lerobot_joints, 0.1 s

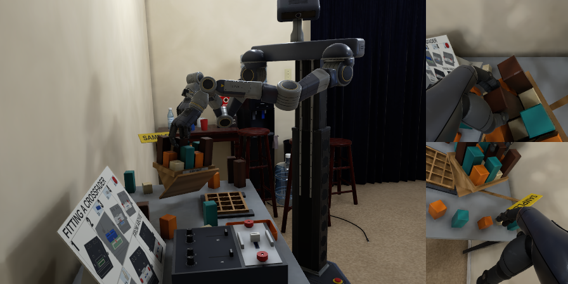R joints 86 44 -53 115 61 -99 -16, 393 -365 1098, -2 -2 -100, 95 31 -3, 96, tips 15 -12 123, 24 106 124, 6 106 125, -10 41 66, -21 39 60. L joints -17 79 -64 38 40 -65 53, 651 -161 1090, -2 -16 -99, -100 8 1, 32, tips 14 -23 124, 24 -70 125, 6 -71 125, -10 -43 56, -22 -42 51. Torso joints 697. Base. Camera 1568 816 1378, -73 -65 -21, -66 75 -4
{"right_j1.pos": 85.6, "right_j2.pos": 44.1, "right_j3.pos": -52.5, "right_j4.pos": 115.3, "right_j5.pos": 61.4, "right_j6.pos": -99.4, "right_j7.pos": -16.4, "right_grip.pos": 100, "right_thumb_x.pos": 14.8, "right_thumb_y.pos": -12.3, "right_thumb_z.pos": 122.8, "right_index_x.pos": 23.8, "right_index_y.pos": 106.0, "right_index_z.pos": 123.8, "right_middle_x.pos": 6.0, "right_middle_y.pos": 105.8, "right_middle_z.pos": 125.3, "right_ring_x.pos": -10.0, "right_ring_y.pos": 40.5, "right_ring_z.pos": 66.3, "right_little_x.pos": -21.4, "right_little_y.pos": 38.9, "right_little_z.pos": 59.9, "left_j1.pos": -17.3, "left_j2.pos": 79.0, "left_j3.pos": -64.1, "left_j4.pos": 37.8, "left_j5.pos": 40.3, "left_j6.pos": -65.4, "left_j7.pos": 53.1, "left_grip.pos": 34, "left_thumb_x.pos": 14.2, "left_thumb_y.pos": -23.3, "left_thumb_z.pos": 124.3, "left_index_x.pos": 24.2, "left_index_y.pos": -69.9, "left_index_z.pos": 125.1, "left_middle_x.pos": 6.3, "left_middle_y.pos": -71.3, "left_middle_z.pos": 125.2, "left_ring_x.pos": -10.0, "left_ring_y.pos": -42.9, "left_ring_z.pos": 55.7, "left_little_x.pos": -21.8, "left_little_y.pos": -41.6, "left_little_z.pos": 51.1, "t1.pos": 697.4, "forward.pos": 0.0, "left.pos": 0.0, "turn_left.pos": 0.0}

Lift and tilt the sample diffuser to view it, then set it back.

{"right_j1.pos": 85.8, "right_j2.pos": 44.0, "right_j3.pos": -52.5, "right_j4.pos": 115.4, "right_j5.pos": 61.4, "right_j6.pos": -99.4, "right_j7.pos": -16.4, "right_grip.pos": 100, "right_thumb_x.pos": 14.9, "right_thumb_y.pos": -12.4, "right_thumb_z.pos": 122.8, "right_index_x.pos": 23.8, "right_index_y.pos": 105.8, "right_index_z.pos": 123.9, "right_middle_x.pos": 6.1, "right_middle_y.pos": 106.0, "right_middle_z.pos": 125.3, "right_ring_x.pos": -10.0, "right_ring_y.pos": 40.6, "right_ring_z.pos": 66.1, "right_little_x.pos": -21.1, "right_little_y.pos": 38.9, "right_little_z.pos": 59.9, "left_j1.pos": -16.9, "left_j2.pos": 79.3, "left_j3.pos": -63.8, "left_j4.pos": 38.7, "left_j5.pos": 40.6, "left_j6.pos": -66.4, "left_j7.pos": 53.1, "left_grip.pos": 18, "left_thumb_x.pos": 18.9, "left_thumb_y.pos": -57.4, "left_thumb_z.pos": 111.3, "left_index_x.pos": 22.5, "left_index_y.pos": -53.9, "left_index_z.pos": 120.2, "left_middle_x.pos": 5.8, "left_middle_y.pos": -54.7, "left_middle_z.pos": 119.2, "left_ring_x.pos": -10.2, "left_ring_y.pos": -42.3, "left_ring_z.pos": 56.0, "left_little_x.pos": -21.2, "left_little_y.pos": -40.7, "left_little_z.pos": 51.9, "t1.pos": 697.8, "forward.pos": 0.1, "left.pos": 0.0, "turn_left.pos": 0.0}
